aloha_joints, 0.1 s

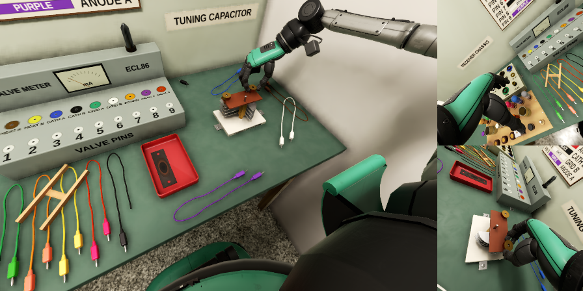R joints 116 76 -117 86 128 -61 -65, 506 -383 904, -1 -1 -100, 47 88 -1, 18, tips 14 30 124, 24 64 125, 6 64 125, -10 41 57, -22 41 52. L joints 85 127 -52 140 105 -65 20, 320 378 1071, 0 0 -100, -100 0 0, 96, tips 15 12 123, 21 -106 124, 4 -106 125, -13 -107 122, -28 -104 102. Torso joints 221. Base. Head -28 47. Camera 134 -37 1261, 49 -32 -81, -46 -89 7
[1.485, 2.224, -0.901, 2.447, 1.832, -1.142, 0.343, 1.00, 0.015, 0.012, 0.123, 0.021, -0.106, 0.124, 0.004, -0.106, 0.125, -0.013, -0.107, 0.122, -0.028, -0.104, 0.102, 2.020, 1.334, -2.036, 1.502, 2.232, -1.070, -1.128, 0.19, 0.014, 0.030, 0.124, 0.024, 0.064, 0.125, 0.006, 0.064, 0.125, -0.010, 0.041, 0.057, -0.022, 0.041, 0.052, 0.221, 0.000, 0.000, 0.000, -0.481, 0.820]

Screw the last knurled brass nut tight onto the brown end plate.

[1.485, 2.223, -0.899, 2.447, 1.831, -1.143, 0.344, 1.00, 0.015, 0.012, 0.123, 0.021, -0.106, 0.124, 0.004, -0.106, 0.125, -0.013, -0.107, 0.122, -0.028, -0.104, 0.102, 2.082, 1.479, -2.062, 1.745, 1.869, -0.841, -0.488, 0.04, 0.016, 0.041, 0.121, 0.023, 0.058, 0.124, 0.006, 0.058, 0.123, -0.010, 0.041, 0.057, -0.021, 0.041, 0.052, 0.221, 0.000, 0.000, 0.000, -0.481, 0.820]
